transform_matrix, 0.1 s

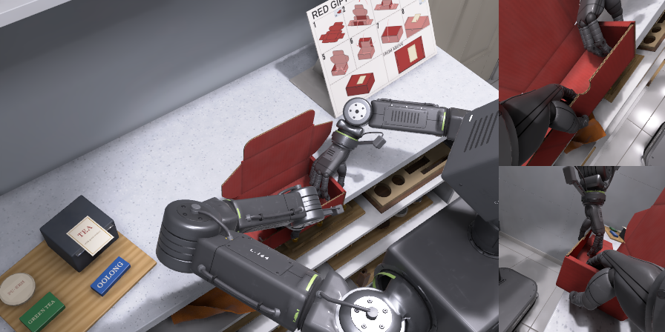R 442 -104 877, -35 14 -93, 3 99 14, 24, tips 13 20 104, 18 57 105, 3 58 105, -10 58 102, -23 60 92. L 405 44 875, -24 6 -97, -94 25 24, 29, tips 13 -40 102, 18 -81 106, 4 -82 105, -10 -81 102, -23 -81 90. Base. Camera -92 536 2021, 49 -36 -79, -59 -81 1
right matrix: -0.937 0.028 -0.349 0.442 -0.022 0.990 0.139 -0.104 0.349 0.138 -0.927 0.877; gripper: 0.024; thumb: 0.013 0.020 0.104; index: 0.018 0.057 0.105; middle: 0.003 0.058 0.105; ring: -0.010 0.058 0.102; little: -0.023 0.060 0.092
left matrix: -0.259 -0.937 -0.237 0.405 -0.966 0.252 0.058 0.044 0.005 0.243 -0.970 0.875; gripper: 0.029; thumb: 0.013 -0.040 0.102; index: 0.018 -0.081 0.106; middle: 0.004 -0.082 0.105; ring: -0.010 -0.081 0.102; little: -0.023 -0.081 0.090
base: 0.000 0.000 0.000

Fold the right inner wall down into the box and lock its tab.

right matrix: -0.928 0.037 -0.372 0.442 -0.018 0.989 0.144 -0.105 0.373 0.140 -0.917 0.878; gripper: 0.025; ring: -0.010 0.057 0.102
left matrix: -0.254 -0.930 -0.267 0.403 -0.967 0.244 0.068 0.046 0.002 0.275 -0.961 0.866; gripper: 0.014; thumb: 0.016 -0.047 0.097; index: 0.018 -0.082 0.105; middle: 0.003 -0.087 0.105; little: -0.024 -0.082 0.089
